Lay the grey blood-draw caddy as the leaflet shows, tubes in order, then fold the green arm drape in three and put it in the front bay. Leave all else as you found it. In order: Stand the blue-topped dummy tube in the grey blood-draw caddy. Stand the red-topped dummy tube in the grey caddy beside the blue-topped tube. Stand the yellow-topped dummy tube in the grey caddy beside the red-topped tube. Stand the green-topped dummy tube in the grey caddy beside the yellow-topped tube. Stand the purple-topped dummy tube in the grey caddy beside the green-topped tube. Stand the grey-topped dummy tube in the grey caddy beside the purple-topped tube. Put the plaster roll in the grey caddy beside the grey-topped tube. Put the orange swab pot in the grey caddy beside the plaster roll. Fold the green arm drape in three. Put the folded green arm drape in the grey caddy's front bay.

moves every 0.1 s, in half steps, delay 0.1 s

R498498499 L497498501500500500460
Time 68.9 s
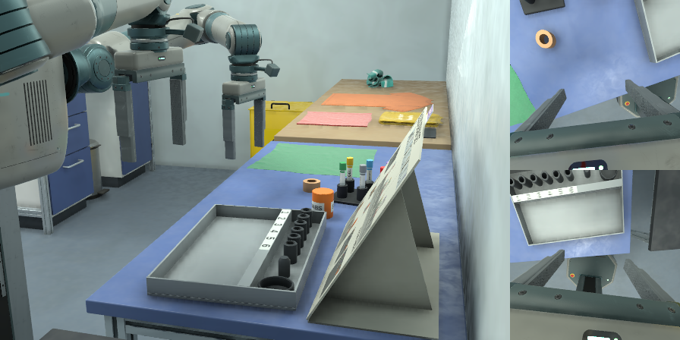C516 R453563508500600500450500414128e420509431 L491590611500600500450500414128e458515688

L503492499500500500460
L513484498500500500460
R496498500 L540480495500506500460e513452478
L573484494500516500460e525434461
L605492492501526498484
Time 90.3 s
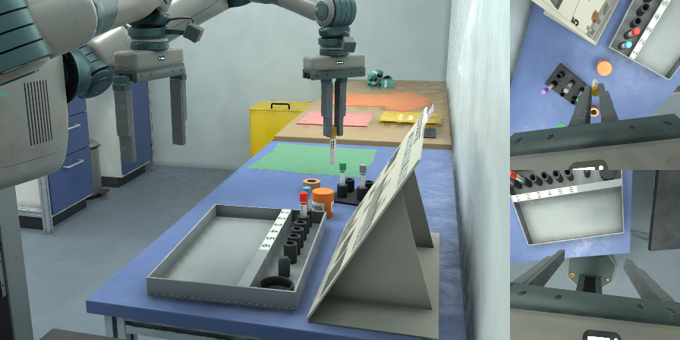C516 R453563508500600500450500414128e420509431 L539573576501600501406501465015e486488643

L435498374
L434498375e518480411
L434502375
L436506376e520498407
L444524390e525518417
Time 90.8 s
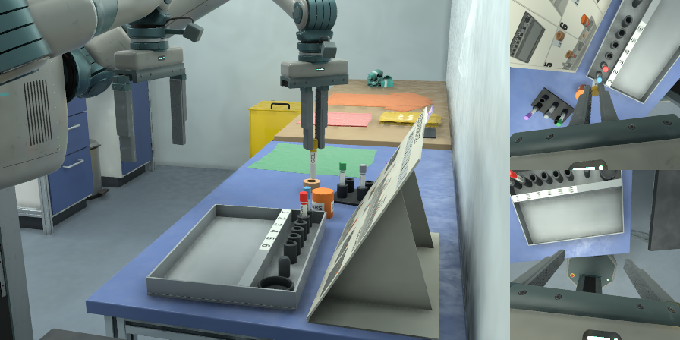C516 R453563508500600500450500414128e420509431 L526573549500600501406501465015e489481624

L456554414e529534431
L471572446
L483566474
L492544490
L496522500
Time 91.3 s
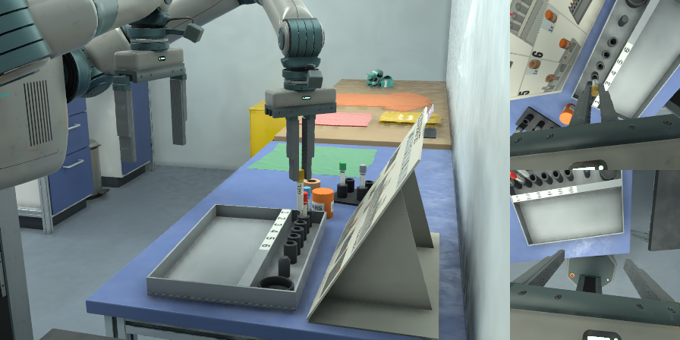C516 R453563508500600500450500414128e420509431 L519585534500600501406500465015e494486610

L497506501
hold
hold
L501504498
L503514499
L503532499
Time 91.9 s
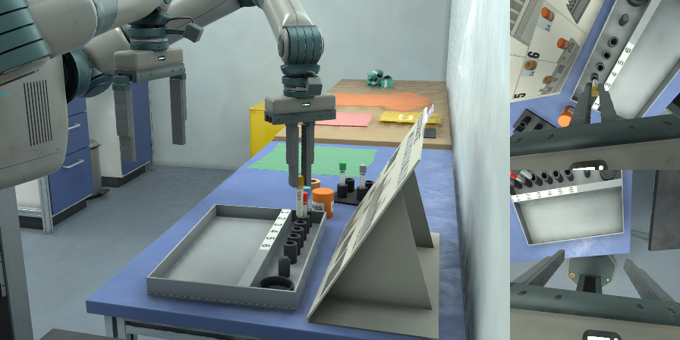C516 R453563508500600500450500414128e420509431 L519588534500600500406500465015e495487609

L500548500
L498552499
L497546501
L497528501498500499500
L497512501
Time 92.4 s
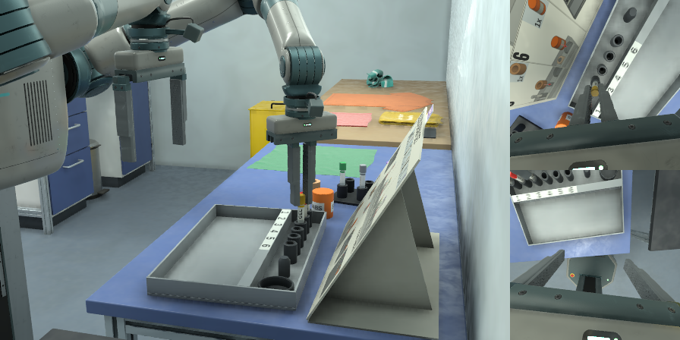C516 R453563508500600500450500414128e420509431 L519598534500600500406500465015e497492607

hold
hold
hold
hold
hold
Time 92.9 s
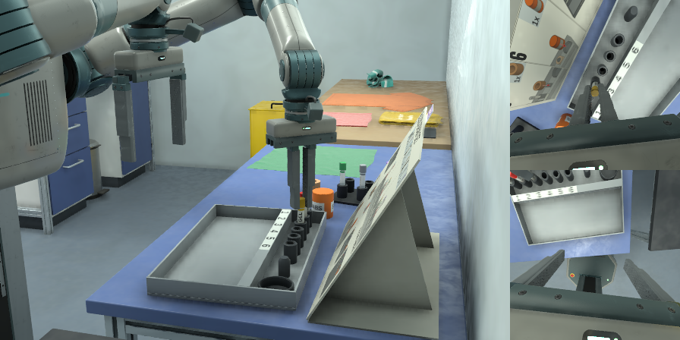C516 R453563508500600500450500414128e420509431 L519599534500600500406500465015e498493607

L497498498500500500521
hold
hold
hold
L497496501
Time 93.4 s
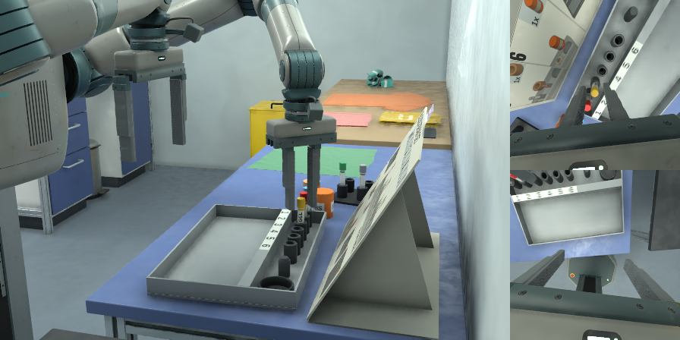C516 R453563508500600500450500414128e420509431 L519599534500600500406500465036e498493607

L497484501
L498470503
L504446514
L512434530
L527444560
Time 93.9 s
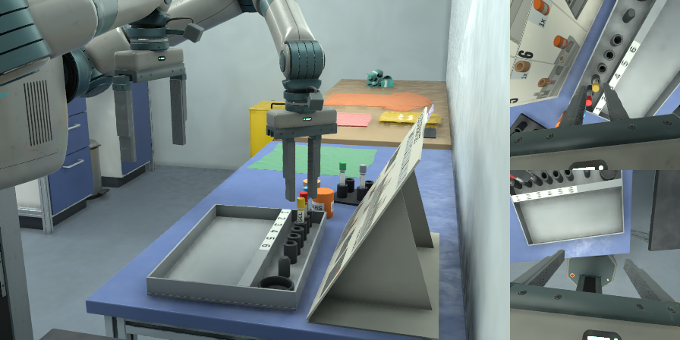C516 R453563508500600500450500414128e420509431 L520593535500600500406500465036e497491609

L541464589
L550486608
L552498614
L552504614
L552504614e490534580
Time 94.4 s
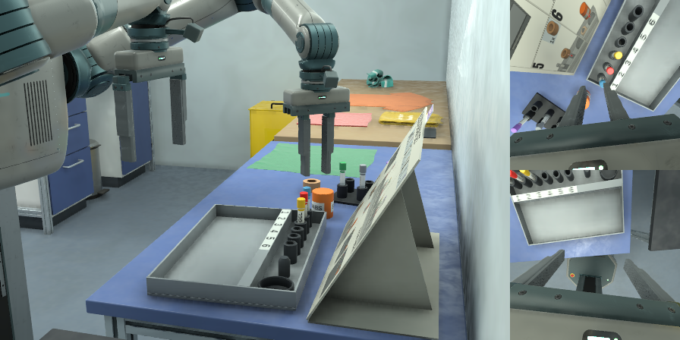C516 R453563508500600500450500414128e420509431 L531588558500600499406500465036e493492630

L552504614e490534573
L552504614e487534569
L552504614e486532564
L552504614e486532559
L548504607e488530548
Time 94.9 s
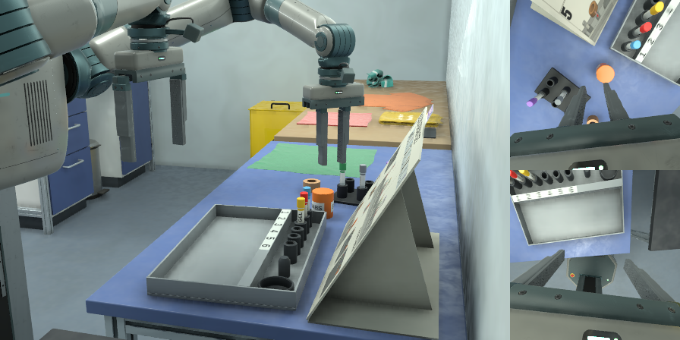C516 R453563508500600500450500414128e420509431 L541589581500600499406500465036e490497644

L544502595e489524538
L534500573e494522526
L523500551
L512498528
hold
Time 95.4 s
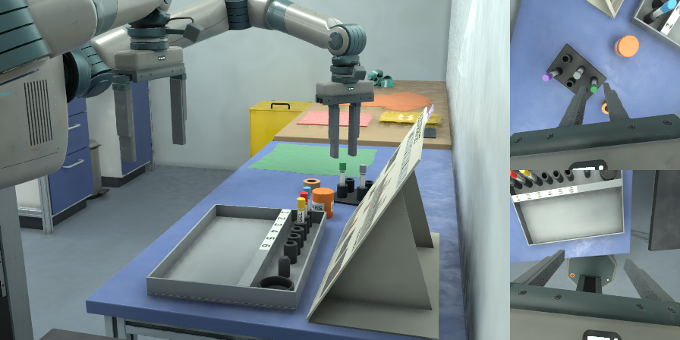C516 R453563508500600500450500414128e420509431 L550590598500600499406500465036e487503654

hold
hold
hold
hold
L496506500
L496516500
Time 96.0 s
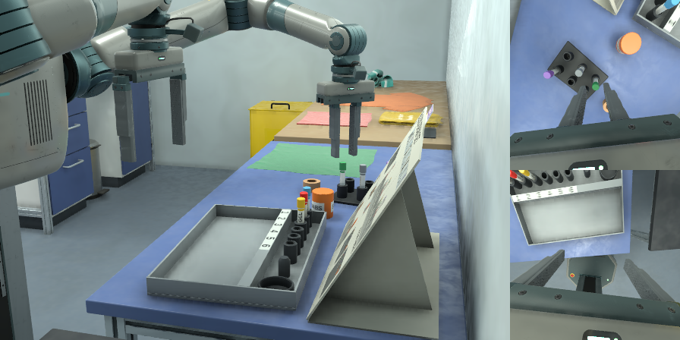C516 R453563508500600500450500414128e420509431 L550590599500600500406500465036e487503654

L496530500
L496536500503500499500
L496534500
L496526500
L496516500
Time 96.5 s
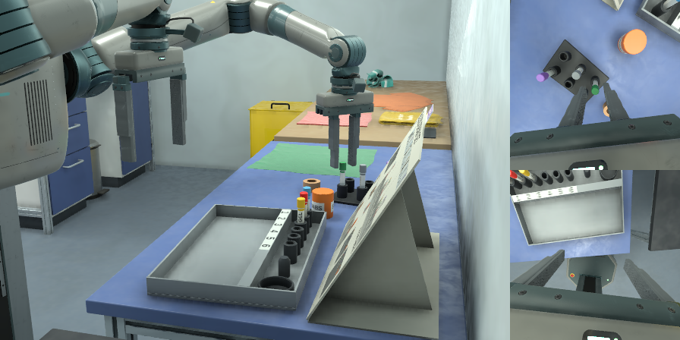C516 R453563508500600500450500414128e420509431 L550597599500600501406500465036e488505654

hold
hold
hold
L498496499500500500476
hold
hold
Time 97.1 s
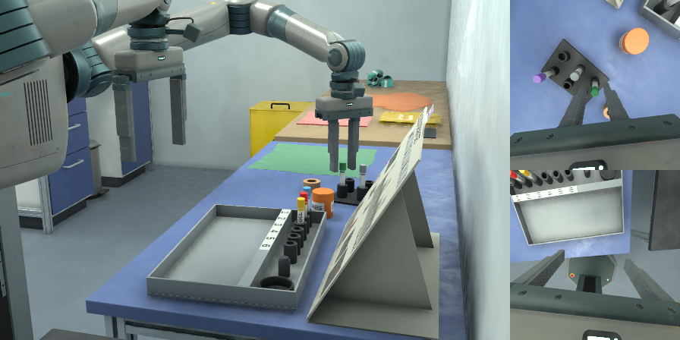C516 R453563508500600500450500414128e420509431 L550599599500600501406501465028e488506654

hold
L496494500
L496482500500500500495
L496464500
L498432499
L496406495
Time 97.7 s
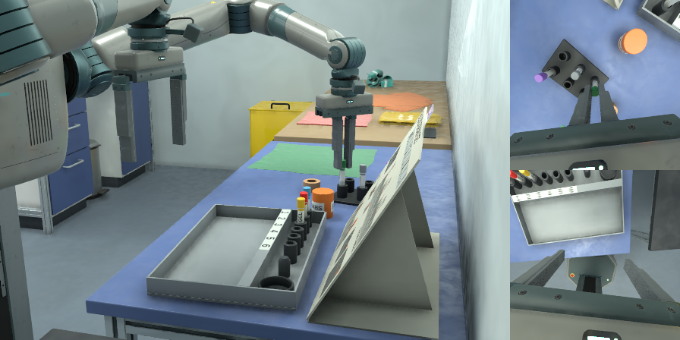C516 R453563508500600500450500414128e420509431 L550596599500600501406500465015e488505654

L487388479
L477392456
L463420425
L450452399
L443478383500500500500
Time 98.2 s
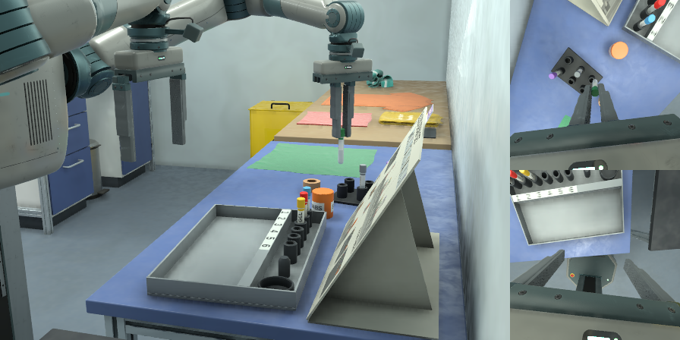C516 R453563508500600500450500414128e420509431 L547576593500600501406501465015e486495651

L442492378e520474431
L442498378e521478424
L440500377e521478417
L441498375e519476412
L441498375
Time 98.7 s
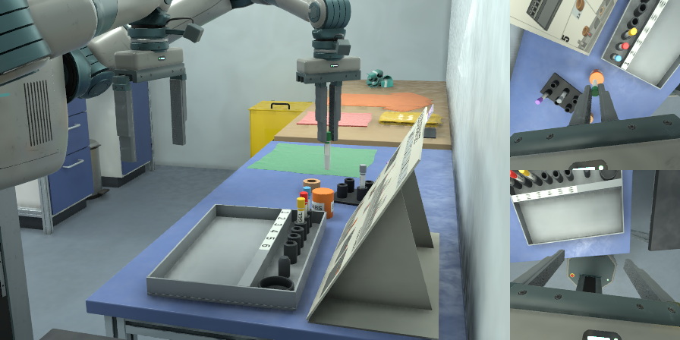C516 R453563508500600500450500414128e420509431 L535573566501600501406501465015e489488636

L441498375
L440500377
L442504378e511490398
L443514383e525526410
L453540405e539562433
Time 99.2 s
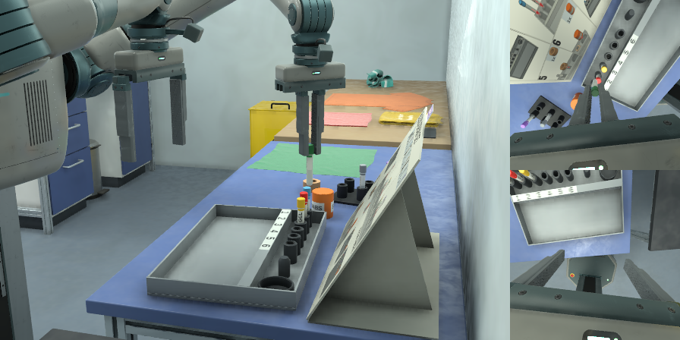C516 R453563508500600500450500414128e420509431 L523574539501600501406501465015e492482614

L467566434e545586455
L484570465e536574475
L492558486
L495530497
L496512500
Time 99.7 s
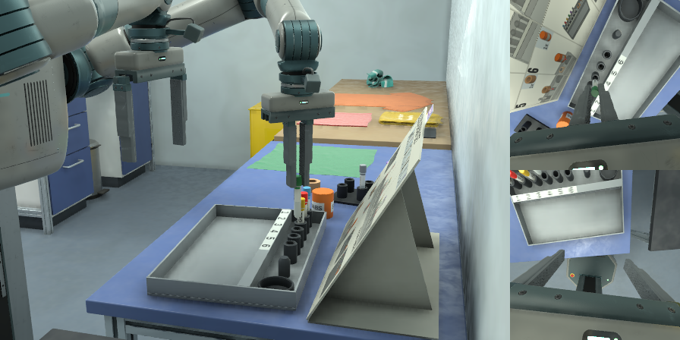C516 R453563508500600500450500414128e420509431 L517586525500600501406500465015e499495605

hold
hold
hold
L497498501
hold
L497500501
